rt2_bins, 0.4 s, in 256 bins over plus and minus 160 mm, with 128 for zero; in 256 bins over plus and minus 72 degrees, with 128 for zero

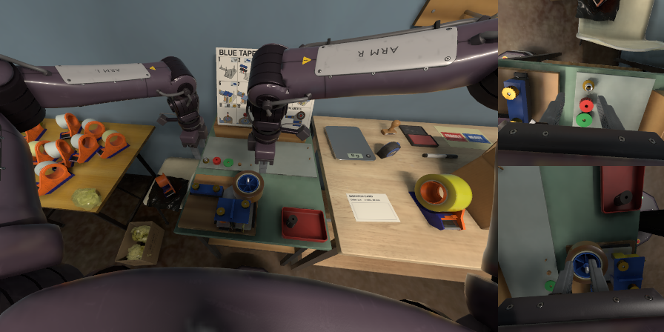R 444 -4 1032, 0 -1 -100, -100 0 0, 25. L 545 240 962, 0 0 -100, 100 0 0, 52. Base. Head 6 53. Camera 131 9 1438, 60 6 -80, 10 -100 0

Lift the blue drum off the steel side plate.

0 121 162 108 128 128 128 198 128 128 128 128 128 128 135 128 128 128 128 128
